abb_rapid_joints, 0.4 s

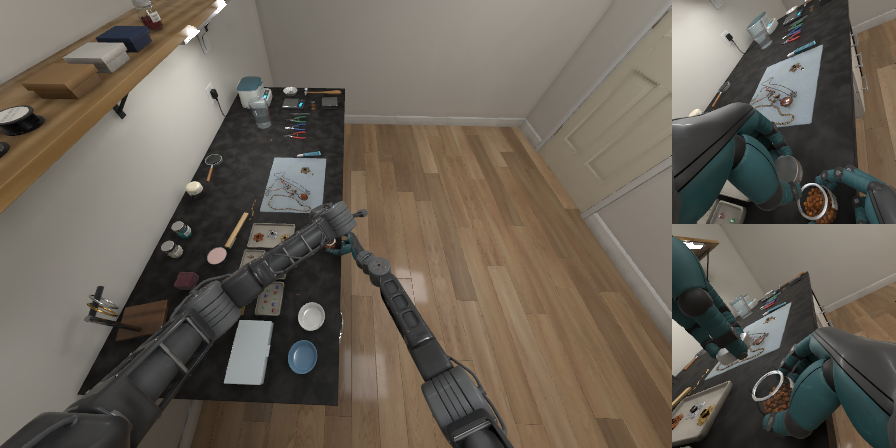R joints 32 -2 -42 45 104 -19 -16, 619 125 27, -1 91 -42, 100 1 1, 42, tips 16 15 124, 24 72 125, 6 71 125, -10 42 56. L joints 42 14 -48 78 1 -95 83, 633 148 106, 1 0 -100, -70 -71 -1, 32, tips 16 -23 124, 22 -69 125, 4 -72 126, -12 -64 122. Torso joints 459. Base. Head 13 57. Camera 229 16 771, 54 13 -84, 23 -97 0
T_ROB_R: MoveAbsJ [32.1,-1.9,-41.6,44.7,103.6,-18.9,-15.6], vmax, fine, tool0;
T_ROB_R: g_MoveTo 41.8;
T_ROB_R: Set_thumb [16.4,14.9,124.5];
T_ROB_R: Set_index [23.5,72.0,125.2];
T_ROB_R: Set_middle [5.8,71.4,124.9];
T_ROB_R: Set_ring [-9.9,42.1,56.1];
T_ROB_L: MoveAbsJ [42.4,13.7,-48.4,77.6,1.3,-95.0,82.6], vmax, fine, tool0;
T_ROB_L: g_MoveTo 32.4;
T_ROB_L: Set_thumb [15.9,-23.1,124.0];
T_ROB_L: Set_index [22.4,-69.2,125.2];
T_ROB_L: Set_middle [4.3,-71.7,125.6];
T_ROB_L: Set_ring [-12.3,-64.1,121.6];
Set_torso [459.4];
Set_base [0.0,0.0,0.0];
Set_head [13.3,56.7];

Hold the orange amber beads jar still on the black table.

T_ROB_R: MoveAbsJ [32.8,-1.2,-43.9,44.2,107.0,-18.0,-16.8], vmax, fine, tool0;
T_ROB_R: g_MoveTo 27.1;
T_ROB_R: Set_thumb [17.4,53.9,112.5];
T_ROB_R: Set_index [21.1,51.5,119.2];
T_ROB_R: Set_middle [5.4,52.4,117.9];
T_ROB_R: Set_ring [-9.9,43.1,56.1];
T_ROB_L: MoveAbsJ [41.2,10.7,-49.4,77.2,-1.3,-102.8,92.8], vmax, fine, tool0;
T_ROB_L: g_MoveTo 17.5;
T_ROB_L: Set_thumb [16.9,-47.0,117.0];
T_ROB_L: Set_index [20.4,-54.2,121.2];
T_ROB_L: Set_middle [4.3,-59.7,121.6];
T_ROB_L: Set_ring [-12.4,-64.1,121.7];
